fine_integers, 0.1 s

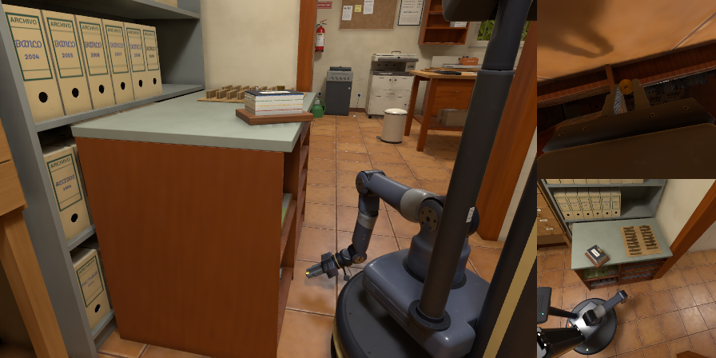R 525 115 74, 36 79 -50, -91 41 -1, 23. Base. Camera -420 722 968, 85 -36 -38, -39 -92 1
52504,11546,7405,-11770,18152,6755,2330,0,0,0

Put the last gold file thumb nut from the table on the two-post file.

52511,11548,8330,-11773,18131,6750,0,-6,-2,0
